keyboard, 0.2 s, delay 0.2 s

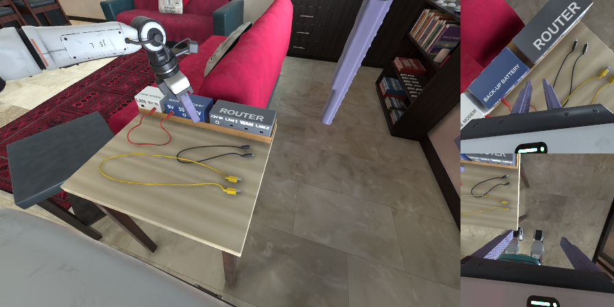R 184 136 165, 0 100 0, 93 0 -37, 128. L -125 388 515, 22 96 15, 55 0 -83, 30. Base. Camera 483, 0 75 67, 100 0 0

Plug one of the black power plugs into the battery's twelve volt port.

L> d40 f3 s14 e8 l1
